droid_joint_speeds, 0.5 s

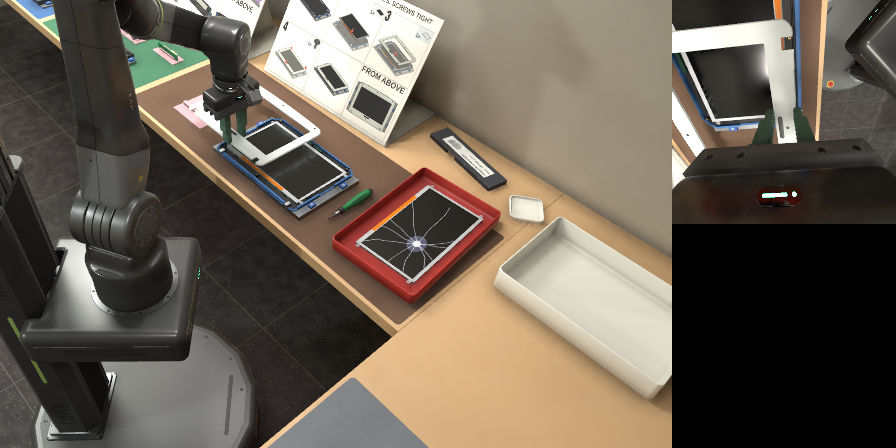R joints -69 16 108 1 55 118, 239 298 65, -1 1 -100, -75 -66 0, 26. Torso joints 348. Base. Camera 370 -765 900, 7 69 -72, 100 -4 5

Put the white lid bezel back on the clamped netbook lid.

[0.56, -0.06, 0.16, 0.00, -0.09, -0.56, 1.00, 0.000, 0.000, 0.000, 0.000]
